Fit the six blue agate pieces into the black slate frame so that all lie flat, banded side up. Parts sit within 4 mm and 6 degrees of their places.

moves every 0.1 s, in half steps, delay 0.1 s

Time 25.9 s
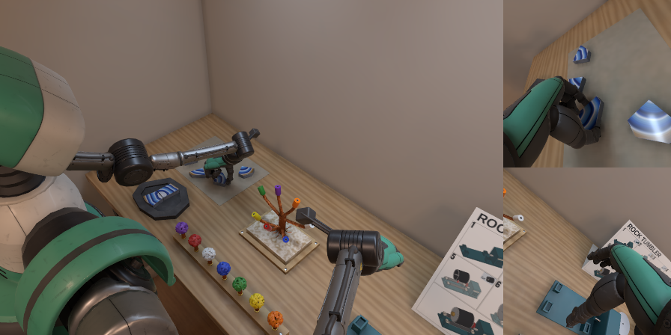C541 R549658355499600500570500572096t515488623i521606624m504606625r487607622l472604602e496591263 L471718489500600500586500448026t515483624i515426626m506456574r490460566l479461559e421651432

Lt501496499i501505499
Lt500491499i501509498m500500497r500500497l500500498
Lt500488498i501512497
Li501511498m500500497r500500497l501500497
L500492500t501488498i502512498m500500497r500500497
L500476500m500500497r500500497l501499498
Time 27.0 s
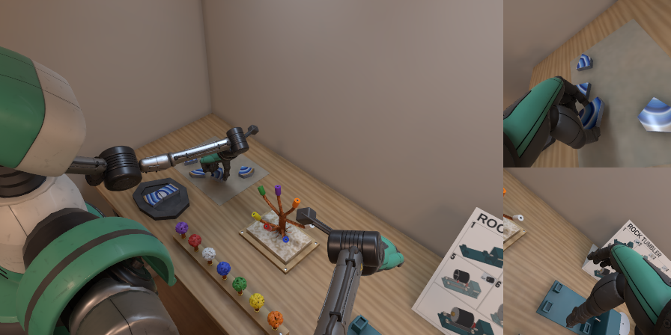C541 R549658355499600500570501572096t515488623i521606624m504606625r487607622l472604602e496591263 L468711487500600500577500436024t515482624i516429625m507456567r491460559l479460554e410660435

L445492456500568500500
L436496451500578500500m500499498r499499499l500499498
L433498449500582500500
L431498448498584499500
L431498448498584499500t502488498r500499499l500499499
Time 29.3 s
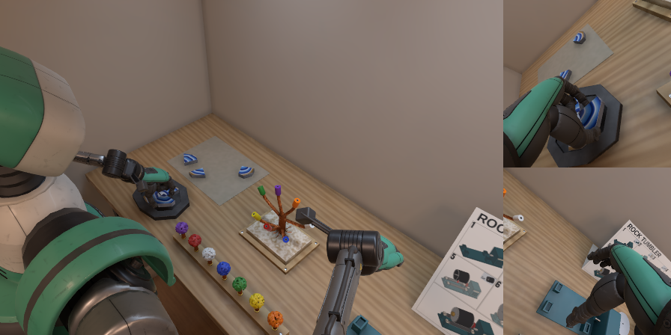C541 R549658355499600500570500572096t515488623i521606624m504606625r487607622l472604602e496591263 L428710458501600500427501432025t516482624i516428625m507455562r490457555l478458550e326640445

L496510502
L497514501
L497512501
L496508502
L496504502
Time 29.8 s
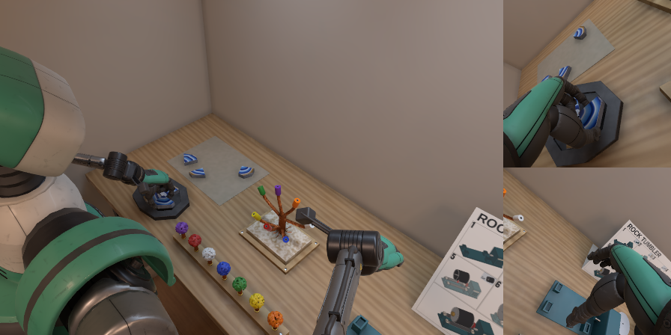C541 R549658355499600500570500572096t515488623i521606624m504606625r487607622l472604602e496591263 L427712459501600499428500430025t516482624i516428625m507455562r490457555l478458550e326642444

L496502502
L499504502
L500508500
L500510500495500504500
L500508500493500508500
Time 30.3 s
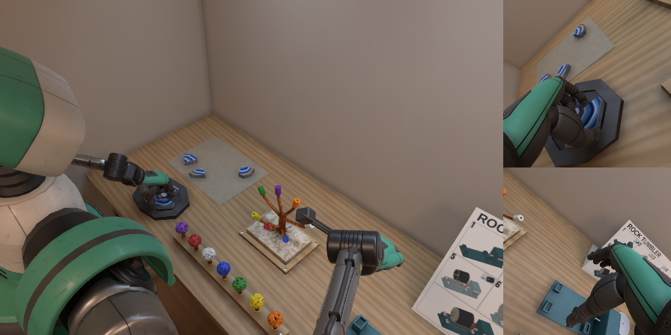C541 R549658355499600500570500572096t515488623i521606624m504606625r487607622l472604602e496591263 L427714460501600499429500430025t516482624i516428625m507455562r490457555l478458550e326642444

L502502501
hold
hold
hold
hold
L501500498
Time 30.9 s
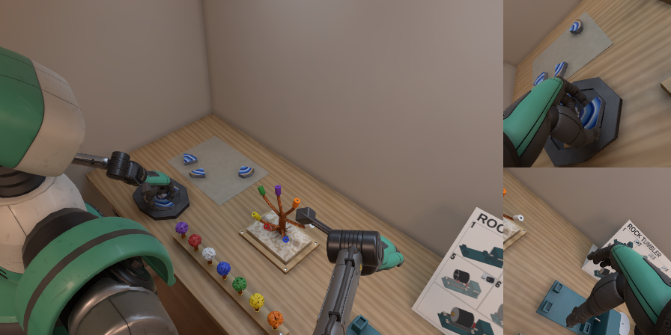C541 R549658355499600500570500572096t515488623i521606624m504606625r487607622l472604602e496591263 L427715460497600496429496430025t516482624i516428625m507455562r490457555l478458550e327644444

L499500497
hold
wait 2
Lt501494499i500506499
Lt501500500i500501500
L500498500t500501500i500499500
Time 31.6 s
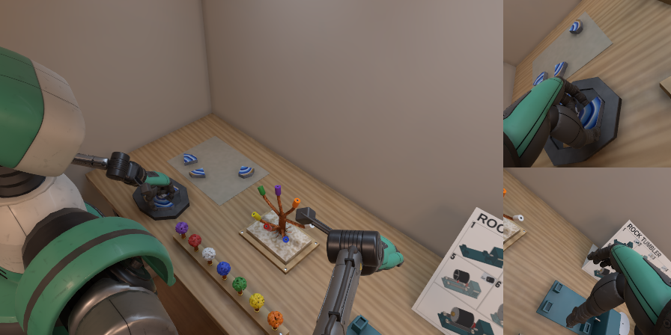C541 R549658355499600500570500572096t515488623i521606624m504606625r487607622l472604602e496591263 L427715459497600496429496430025t516482624i516428625m507455562r490457555l478458550e327644444

L500494500t500501500i501498500
L500480500t499502500i500498500
L502466504500502500500t499503500i500498500
L516460528500510500500t500508500i500491500m500501504r500502504l500502503
L534464557501516498500t500510500i500487500m500501506l500501503
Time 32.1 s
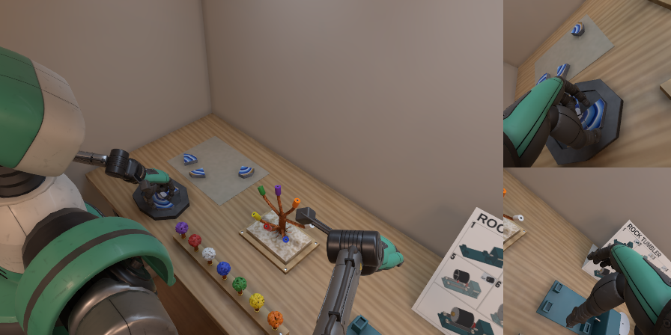C541 R549658355499600500570500572096t515488623i521606624m504606625r487607622l472604602e496591263 L427711459497600497428496430029t516485624i516425626m507455562r490457555l478458550e327641445

L548476584502520497500t500507500m500500506r500502507l501502506
L556490598502522497500m500500506r500500504l501501503
L558498603502522497500m500500506r500500504
L559502602502522497500l500500502
L554506597505522496500r500500502
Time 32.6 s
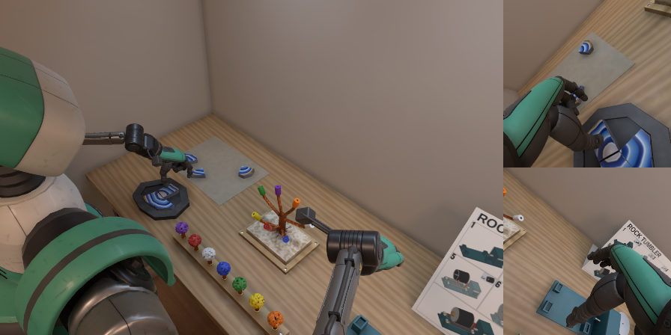C541 R549658355499600500570500572096t515488623i521606624m504606625r487607622l472604602e496591263 L439706480498600498417498444044t515494624i515413626m507456572r490459563l479460556e336647449

L549512587505520496500r500500502
L532522560502514497500l500500502
L517530531502508497500r500501501
L505522512r500501501
L501510503
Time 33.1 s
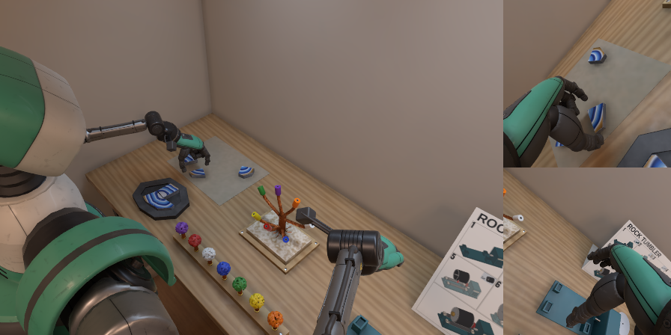C541 R549658356499600500570500572096t515488623i521606624m504606625r487607622l472604602e496591263 L449710498501600500410501457044t515494624i515413626m507456574r490459565l478461559e351653452

hold
hold
hold
hold
L498512499500502500500t500495500i500504500
L498522499
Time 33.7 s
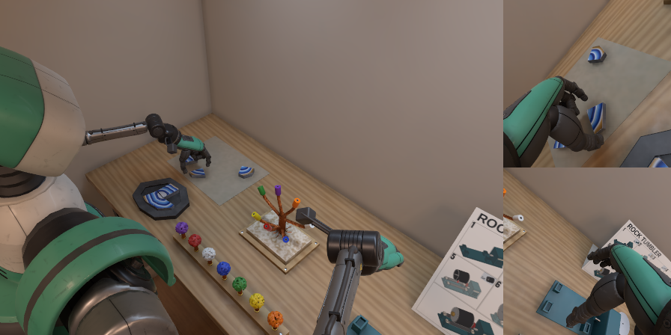C541 R549658355499600500570500572096t515488623i521606624m504606625r487607622l472604602e496591263 L450712499501600501410502457044t515494624i515413626m507456574r490460566l478460559e351654452

L500528500t500495500i500504500
L500524500t500496500i500504500
L500516500t499496500i499504500
Li499504500
Lt500497500i500505500
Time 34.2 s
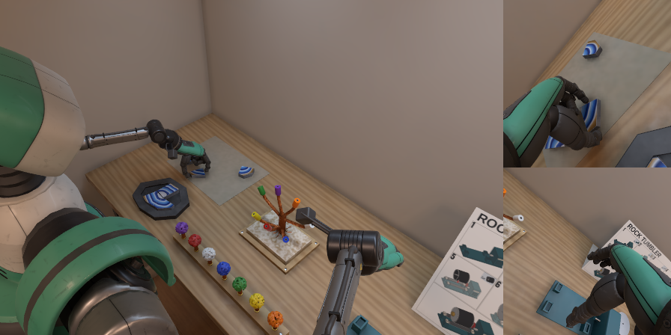C541 R549658355499600500570500572096t515488623i521606624m504606625r487607622l472604602e496591263 L449717499501600501409501458034t515487624i515419626m507456574r490460566l478460559e352655451

Lt500496500i500505500
Li500506500
Lt500496500i500506500
Lt501497500i501504499
Lt501492499i501508498m500500498r500500498l501500498
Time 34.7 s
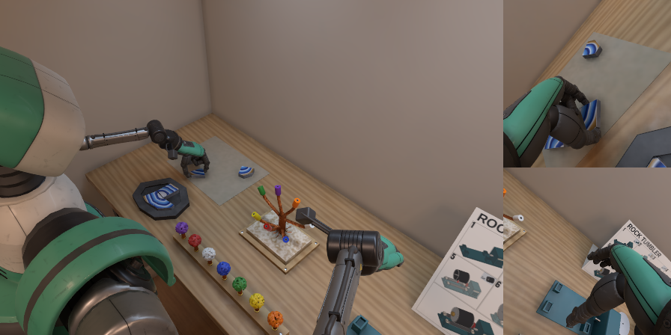C541 R549658355499600500570500572096t515488623i521606624m504606625r487607622l472604602e496591263 L449717499501600501409502458029t515484624i515425626m507456574r490460566l478460559e352655451

Lt501488498i501511498m500500497r500500497
L500496500m500500497l501499497
L500480500500502500500t500488498i501512498m500500497r500500497
L498462499500510500500m500500497r500500497l500500498
L493458496500534500500m500500497r500500497l500500498
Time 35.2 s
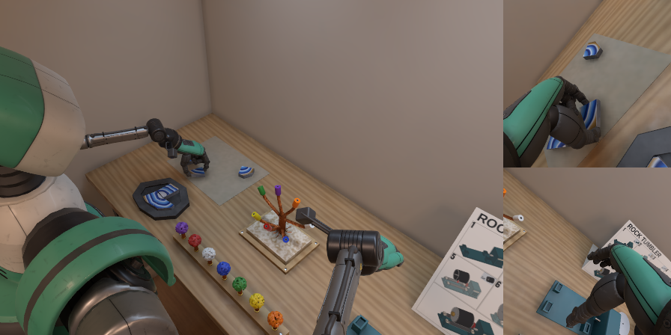C541 R549658355499600500570500572096t515488623i521606624m504606625r487607622l472604602e496591263 L449715499501600501409502459027t515483624i515425625m507456570r490460562l479460556e352655451

L484466491499562502500
L478476487499580502500m500500497r500500497l500499498
L471482483498586499500
L469488482498588499500
L468494479498588499500m500500497r500499498l500499498
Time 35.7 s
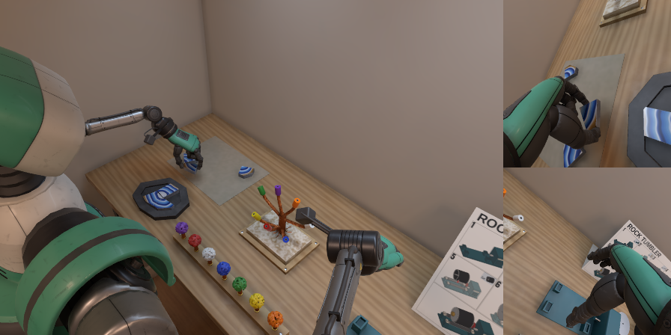C541 R549658355499600500570500572096t515488623i521606624m504606625r487607622l472604602e496591263 L444708496501600501401501517027t515483624i515425625m507456566r490460558l479459553e352650454

L468496479498588499500
L467498478497588501500
L467498481499588502500m500499499r499499499l500500499
L466500480499588502500
L466500480499588502500e544486512
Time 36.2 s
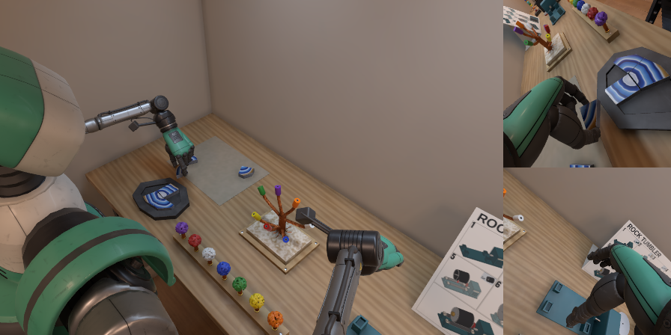C541 R549658355499600500570500572096t515488623i521606624m504606625r487607622l472604602e496591263 L437708491501600501435500576027t515483624i515425625m507456563r490459557l478458551e362650457

L467500478499588502500r500498499e540484512
L466498480499588502500
L467500478499588502500
L466500480499588502500e512478512
L467502478499588502500e502464517
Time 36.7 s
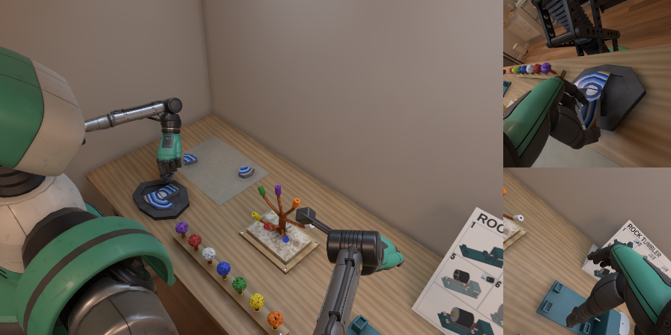C541 R549658355499600500570500572096t515488623i521606624m504606625r487607622l472604602e496591263 L428708485501600500515499599027t515483624i515425625m507455562r490457555l478458551e370647459

L467504481499584502500e495462516
L469508482500578500500e494466515
L478510487500560500500e494474510
L488510493499540502500e500490504
L497508498499520502500
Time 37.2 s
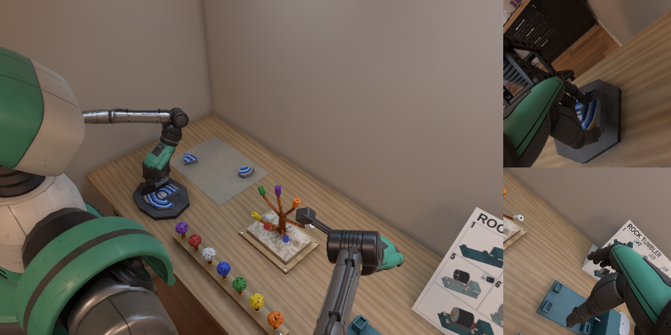C541 R549658355499600500570500572096t515488623i521606624m504606625r487607622l472604602e496591263 L421709481502600501570498571027t515483624i515425625m507455562r490457555l478458551e369638463

L500502500
hold
hold
L500502500502504501500
L502504501502506501500e506494501
L502510501e508492502
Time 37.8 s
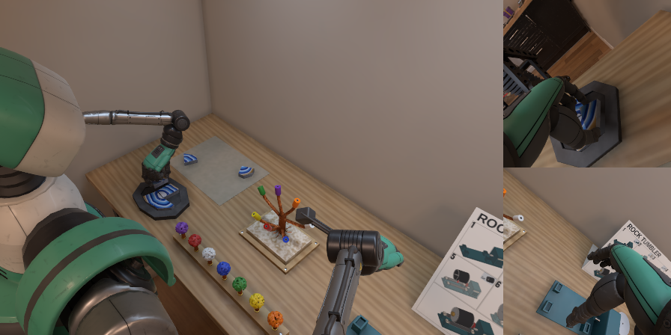C541 R549658355500600500570500572096t515488623i521606624m504606625r487607622l472604602e496591263 L421710481501600501577499564027t515483624i515425625m507455562r490457555l478458551e369638463

L502512501e506494501
L501514498502498501500
L502510497
L500510496501498498500
L501508498502498497500
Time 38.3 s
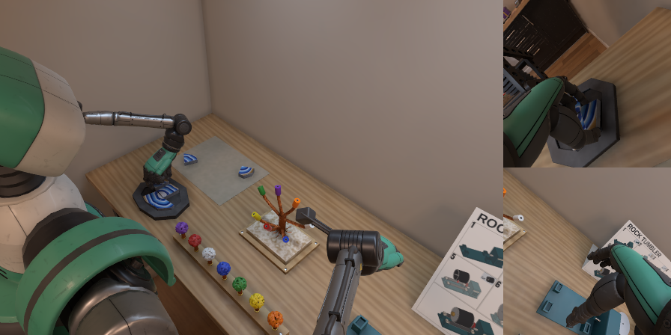C541 R549658355499600500570500572096t515488623i521606624m504606625r487607622l472604602e496591263 L421713481500600502578499563027t515483624i515425625m507455562r490457555l478458551e371638463

L502508501504500493500
L502506501508500491500
hold
hold
hold
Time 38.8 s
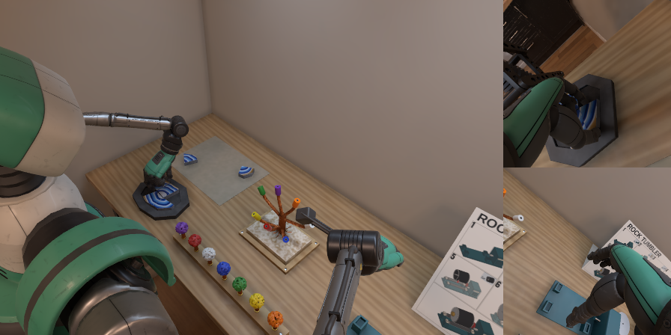C541 R549658355499600500570500572096t515488623i521606624m504606625r487607622l472604602e496591263 L422715481505600506577492563027t515483624i515425625m507455562r490457555l478458551e368638463

hold
Lt501494499i501506499
Lt500499500i500501500
L500498500t500501500i500499500
L500494500t500502500i500498500
L500480500500492500500t500502500i500498500
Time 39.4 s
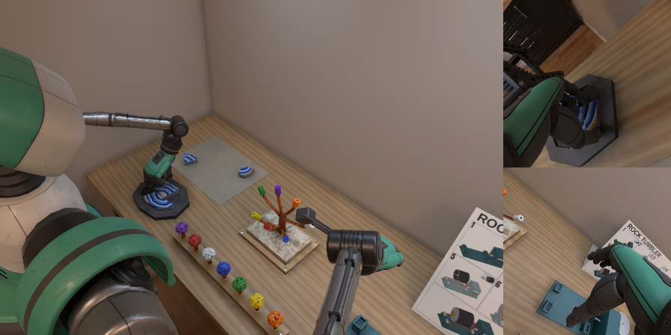C541 R549658355499600500570500572096t515488623i521606624m504606625r487607622l472604602e496591263 L422715481505600506577492563029t515484624i515424625m507455562r490457555l478458551e368638463

L502464501500480500500t500503500i500497500
L507460511500456500500t500508500i500492500m500501505r500501502l500501501
L514466524497430501500t500506500i500492500m500502507r500502506l501502505
L520478537497416501500m500502508r500502504l500502504
L525488545497412501500m500500506r500501506l501501506
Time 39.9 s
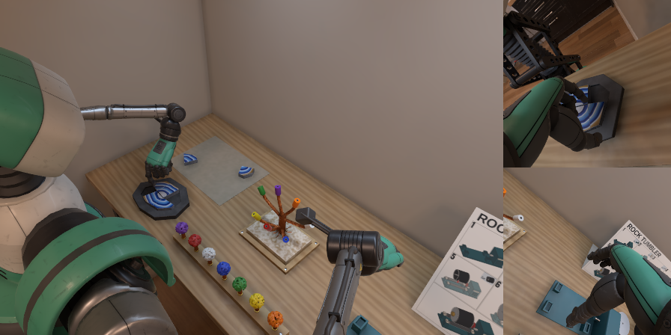C541 R549658355499600500570500572096t515488623i521606624m504606625r487607622l472604602e496591263 L424707484503600506548493588040t514491624i515415625m507457568r490459559l478460554e367636463

L524496549497410501500m500499505r500501505e513498501
L524498549497410501500l501500504
L524498549498410499500
L523500548499410497500r500500502
L522500550499410497500r500500501
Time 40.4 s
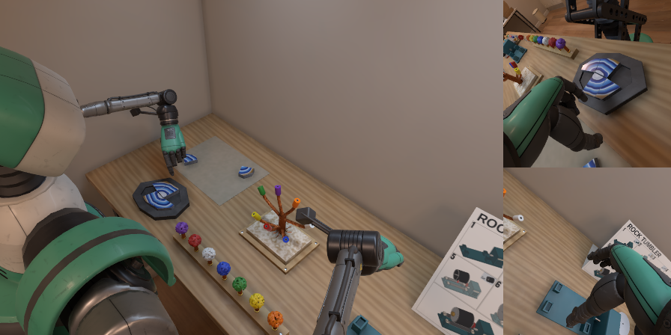C541 R549658355499600500570500572096t515488623i521606624m504606625r487607622l472604602e496591263 L430706496499600503470497595042t515492624i515414625m507456574r490460565l479461559e370637463

L523500551499410497500
L523500551499410497500e462498494
L524502549500408496500e455496497
L523504548502408497500
L521506547502410497500
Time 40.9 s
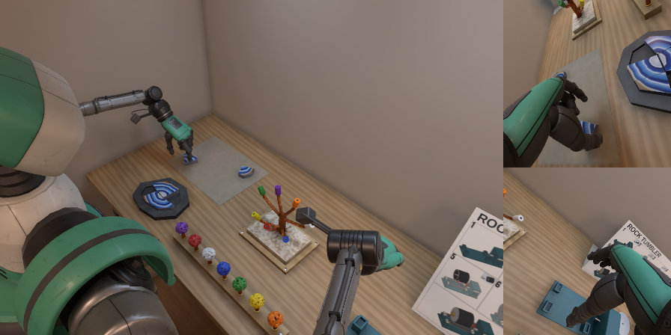C541 R549658355499600500570500572096t515488623i521606624m504606625r487607622l472604602e496591263 L436706509500600499410500543042t515492624i515414625m507456574r490460566l479460559e364638463

L520512544504412498500
L519518539504416498500
L514524524504434498500
L506522513504456498500
L503516502503478499500
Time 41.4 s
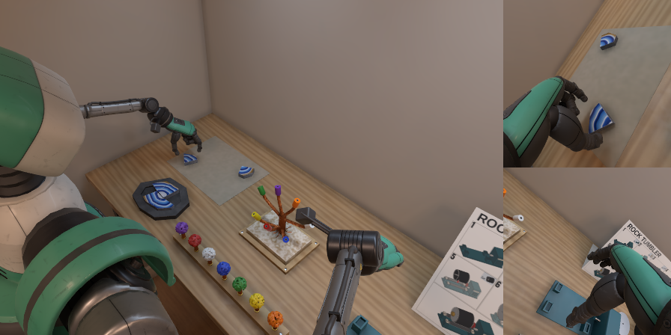C541 R549658355499600500570500572096t515488623i521606624m504606625r487607622l472604602e496591263 L440710519502600500403502476042t515492624i515414625m507456574r490460566l479460559e356637461

hold
hold
hold
L498512499t500495500i500505500
L498524499e507504500
L500528500t500495500i500505500
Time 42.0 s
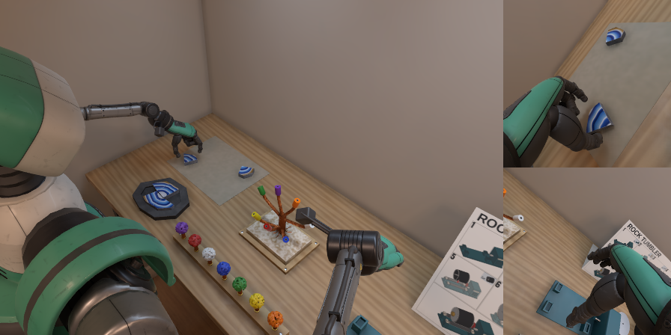C541 R549658355499600500570500572096t515488623i521606624m504606625r487607622l472604602e496591263 L441712519502600502405503470040t515491624i515415625m507456574r490460566l479460559e355638461

L500522500t500496500i500505500
L500514500i500505500
Lt500497500i500505500
L500500500t500496500i500505500
Li500505500
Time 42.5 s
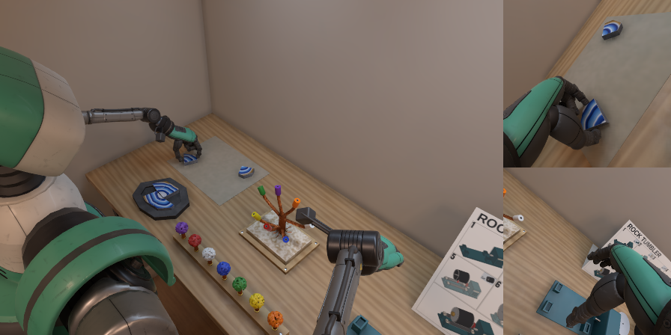C541 R549658355499600500570500572096t515488623i521606624m504606625r487607622l472604602e496591263 L441717519502600502405503470030t515485624i515424625m507456574r490460566l479460559e357639461

Lt500496500i500505500
Lt501500500i500501500
Lt501495499i501505499m500500499r500500499
Lt501491499i501509498m500500497r500500497l500500497
Lt501488499i502512498
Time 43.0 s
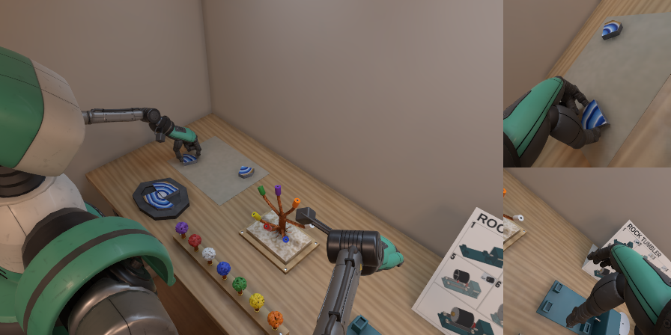C541 R549658355499600500570500572096t515488623i521606624m504606625r487607622l472604602e496591263 L441717519502600502405503470025t515482624i515427625m507456573r490460565l479460559e357639461

L500496500i501511498m500500497r500500497
L500480500t500488498i501512498m500500497r500500497l501499498
L500462493500506500500m500500497l501499498
L496452460500526500500m500500497r500500497l501499498
L494456420500548500500m500500497r500500497l500500498
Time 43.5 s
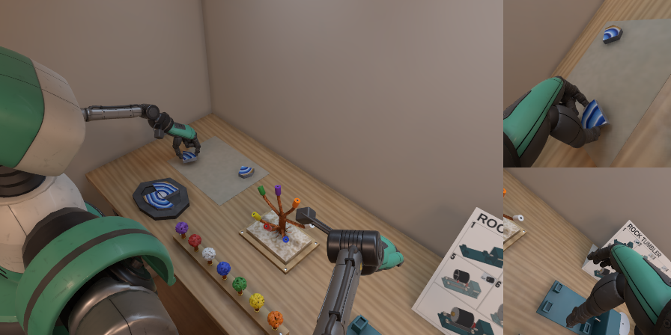C541 R549658356499600500570500572096t515488623i521606624m504606625r487607622l472604602e496591263 L440712518502600502404503473024t515481624i515428625m507456568r490460561l479460555e356638461

L490472390500562500500
L490488376498568499500m500500497r500499497l500500498
L490498371498570499500
L490498371498570499500e481492496
L489500373497568501500m500499498r499499499l500499499
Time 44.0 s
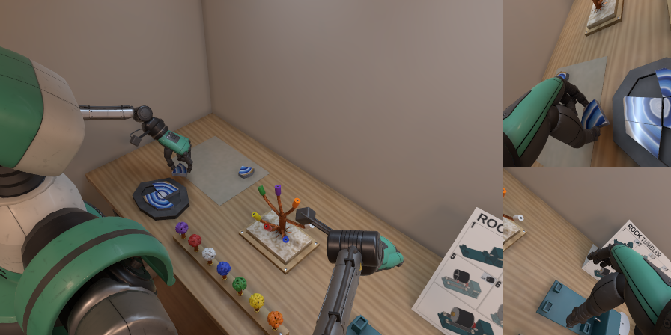C541 R549658355499600500570500572096t515488623i521606624m504606625r487607622l472604602e496591263 L438708489503600502404502528024t515481624i515428625m507456564r490459557l479459552e345635459

L491500381497564501500
L493508410497550501500
L497514442498534499500r500498499
L497512473
L499504490499506502500
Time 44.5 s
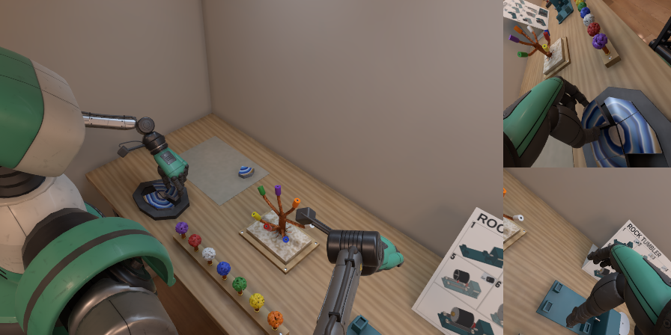C541 R549658355499600500570500572096t515488623i521606624m504606625r487607622l472604602e496591263 L436710466503600500425502566024t515481624i515428625m507455563r490457556l478458551e344635458

hold
hold
L500502500
L500506500499500502500
L500510500500500504500
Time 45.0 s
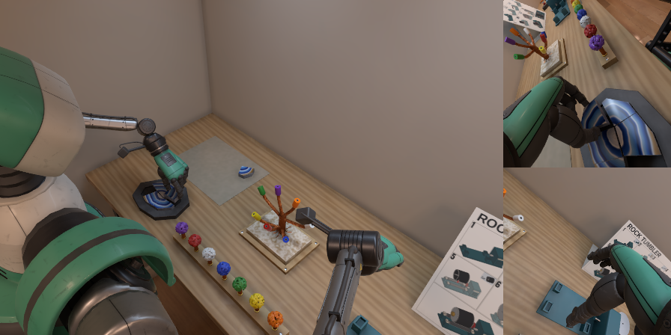C541 R549658355499600500570500572096t515488623i521606624m504606625r487607622l472604602e496591263 L436710466502600500425502567024t515481624i515428625m507455563r490457556l478458551e344635459

L501512498501500505500
L501510498507498509500
L499506497512498512500
L500504496516498516500
L503504495516500516500
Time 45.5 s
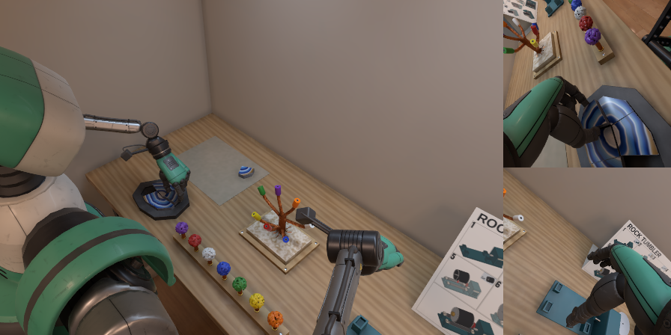C541 R549658355499600500570500572096t515488623i521606624m504606625r487607622l472604602e496591263 L436713466494600505425492566024t515481624i515428625m507455563r490457556l478458551e346636459

L505504496512500512500
L502502497507500509500
L500500500502500504500
hold
hold
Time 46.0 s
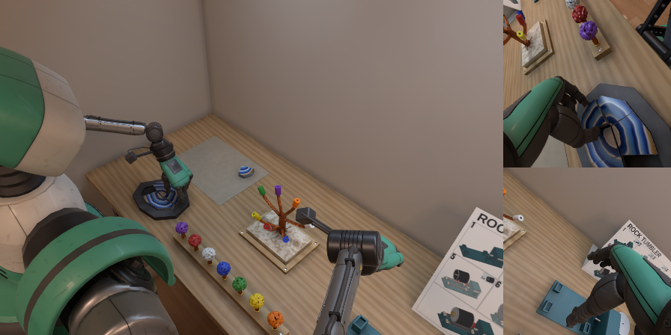C541 R549658355499600500570500572096t515488623i521606624m504606625r487607622l472604602e496591263 L436713465486598512426482565024t515481624i515428625m507455563r490457556l478458551e349636460

hold
L498500499t500494499i501506499
Lt501500500i500501500
L500498500t500501500i500499500
L500494500t500501500i500498500
L502478501500496500500t500502500i500498500
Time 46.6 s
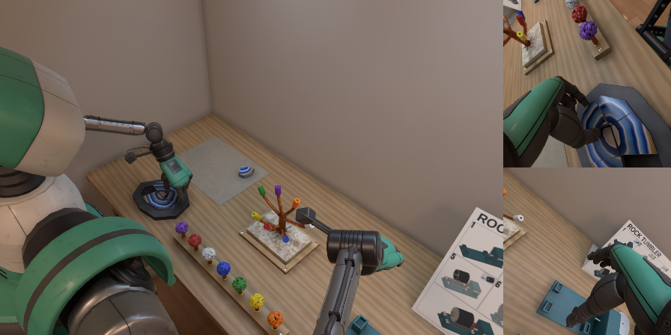C541 R549658355499600500570500572096t515488623i521606624m504606625r487607622l472604602e496591263 L436713465486598512426482565027t515483624i515427626m507455563r490457556l478458551e349636460

L509464505500488500500t500503500i500495500m500501502r500501501l500501501
L533464522498466496500t500508500i500490500m500501506r500501502l500502504
L563476539497444494500t500510500i500488500m500502507r500502506l500501503e525498508
L581488552497428494500m500501507r500501504l501502503
L588496556498422492500m499500506r500503504l501501504
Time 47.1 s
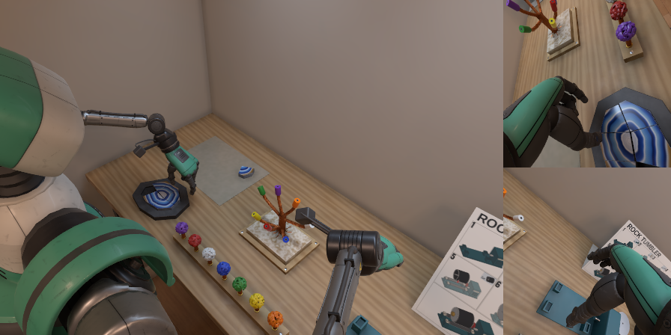C541 R549658355500600500570500572096t515488623i521606624m504606625r487607622l472604602e496591263 L443707469487599508413485547038t514490624i515417626m507457568r490458558l478460554e350635461

L589500557499422490500r500501505l501501504
L589500557502422489500l500499503
L589500557503422490500r500499503l500500502
L588500556505422491500
L589500557507420492500
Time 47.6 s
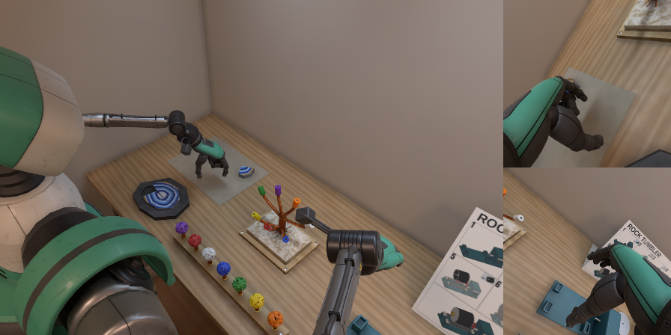C541 R549658355499600500570500572096t515488623i521606624m504606625r487607622l472604602e496591263 L468706485493600497404493474044t515494624i515413626m506457574r490460565l478461559e364639462

L589500557508420491500
L585506552510424492500
L577512547509430493500e606514474
L555522532509444496500
L531526518508462498500
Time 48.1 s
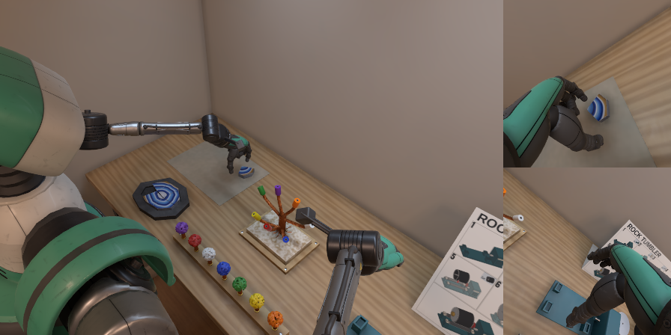C541 R549658355500600500570500572096t515488623i521606624m504606625r487607622l472604602e496591263 L489708498501600499439500421044t515494624i515413626m506457574r490460566l478461560e388645458

L512520507505482499500
L501508503503494499500
hold
L498502499
L500504500t500498500i500502500
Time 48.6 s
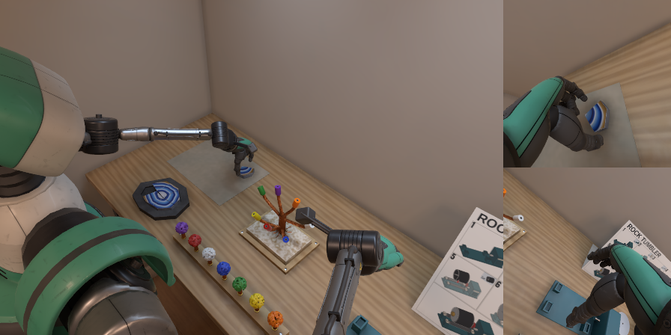C541 R549658355500600500570500572096t515488623i521606624m504606625r487607622l472604602e496591263 L491711499502600502449503414044t515494624i515413626m506457574r490460566l478461560e396646455

L501512498t500496500i500504500
L501522498
L500528500t500496500i500504500
L499524502t500496500i500504500
L500514500i500505500
